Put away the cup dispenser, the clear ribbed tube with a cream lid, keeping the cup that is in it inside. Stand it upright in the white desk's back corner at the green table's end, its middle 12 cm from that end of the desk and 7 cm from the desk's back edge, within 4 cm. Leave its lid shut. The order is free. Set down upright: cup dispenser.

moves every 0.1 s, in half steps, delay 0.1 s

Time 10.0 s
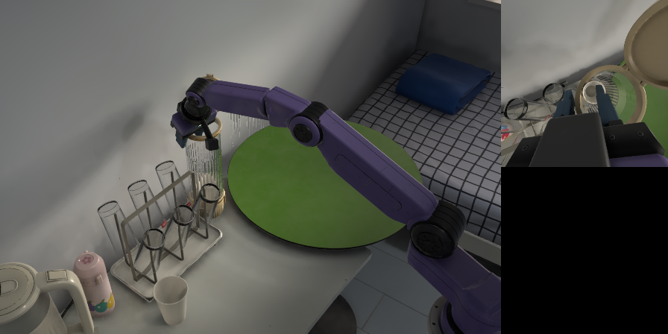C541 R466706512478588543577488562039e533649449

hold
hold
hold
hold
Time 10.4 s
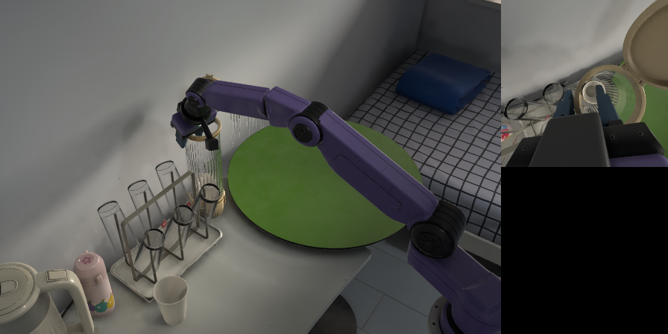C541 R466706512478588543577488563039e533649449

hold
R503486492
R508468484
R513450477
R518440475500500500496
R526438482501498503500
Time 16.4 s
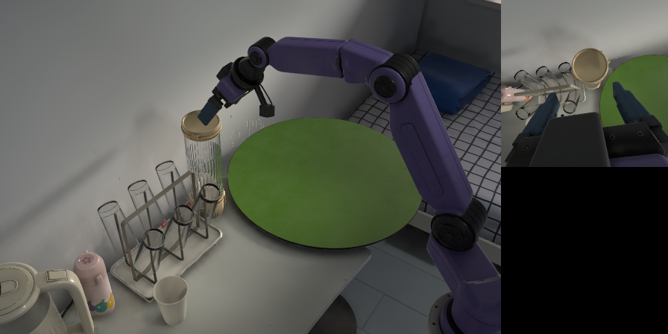C541 R486676500456583534561500579094e564619441

hold
hold
hold
hold
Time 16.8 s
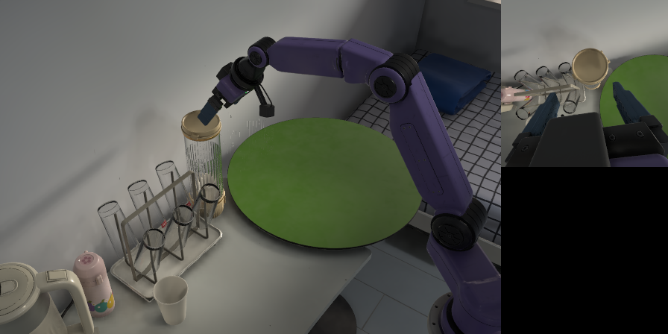C541 R486676500456583534561500579094e564619441

done
